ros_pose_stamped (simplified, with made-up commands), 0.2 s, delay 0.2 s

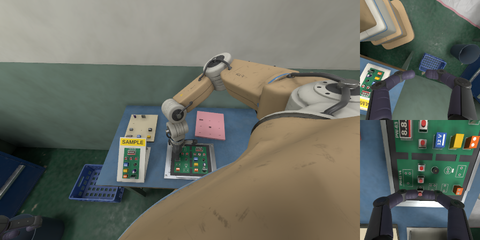R 285 -211 25, 0 1 -100, -74 67 1, 6, tips 0 -11 130, 0 11 130. L 320 289 200, 0 0 -100, 31 95 0, 19, tips 0 18 130, 0 -17 130. Base. Head -40 53. Camera 74 -47 659, 46 -39 -80, -64 -77 0
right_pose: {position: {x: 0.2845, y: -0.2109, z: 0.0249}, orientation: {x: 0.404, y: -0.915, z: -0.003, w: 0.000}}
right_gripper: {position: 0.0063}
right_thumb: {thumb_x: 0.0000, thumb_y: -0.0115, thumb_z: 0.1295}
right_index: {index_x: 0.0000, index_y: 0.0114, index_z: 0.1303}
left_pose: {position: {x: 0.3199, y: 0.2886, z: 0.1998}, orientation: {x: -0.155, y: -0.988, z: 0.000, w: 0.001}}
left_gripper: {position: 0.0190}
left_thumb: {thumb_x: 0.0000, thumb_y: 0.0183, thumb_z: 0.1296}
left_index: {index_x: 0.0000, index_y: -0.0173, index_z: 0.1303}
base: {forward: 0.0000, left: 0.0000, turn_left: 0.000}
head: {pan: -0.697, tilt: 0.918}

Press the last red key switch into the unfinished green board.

right_pose: {position: {x: 0.2847, y: -0.2094, z: 0.0209}, orientation: {x: 0.405, y: -0.915, z: -0.003, w: 0.001}}
right_gripper: {position: 0.0000}
right_thumb: {thumb_x: 0.0000, thumb_y: 0.0043, thumb_z: 0.1190}
right_index: {index_x: 0.0000, index_y: -0.0134, index_z: 0.1126}
left_pose: {position: {x: 0.3199, y: 0.2883, z: 0.1998}, orientation: {x: -0.155, y: -0.988, z: -0.001, w: 0.001}}
left_gripper: {position: 0.0192}
left_index: {index_x: 0.0000, index_y: -0.0170, index_z: 0.1302}
base: {forward: 0.0000, left: -0.0001, turn_left: 0.000}
head: {pan: -0.695, tilt: 0.918}
